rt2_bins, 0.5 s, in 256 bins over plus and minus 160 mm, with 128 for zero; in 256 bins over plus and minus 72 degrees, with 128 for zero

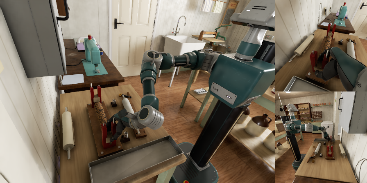R 660 -48 846, 53 0 -85, 0 -100 0, 41, tips 15 19 124, 24 75 125, 6 75 125, -10 40 66, -21 40 59. Base. Camera 765 343 1339, -40 -74 -55, -90 42 10

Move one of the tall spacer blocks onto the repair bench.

0 130 128 125 128 128 128 214 129 146 123 127 117 126 128 118 125 128 128 126 128 128 126 128 128 128
